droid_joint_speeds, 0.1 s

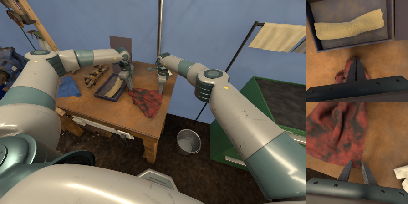R joints 83 -17 -103 32 -83 77 -55, 715 155 63, 0 4 -100, 97 24 1, 38. L joints 85 51 -97 88 -91 78 -53, 652 375 85, 0 -3 -100, 100 1 0, 2. Torso joints 775. Base. Head 18 50. Camera 130 27 644, 61 20 -77, 31 -95 0

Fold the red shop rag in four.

[-0.03, -0.02, -0.01, -0.05, -0.01, -0.02, -0.03, 0.70, 0.00, 0.00, 0.00, 0.00, 0.00, 0.00, 0.00, 1.00, 0.000, 0.000, 0.000, 0.00, 0.00, 0.00]
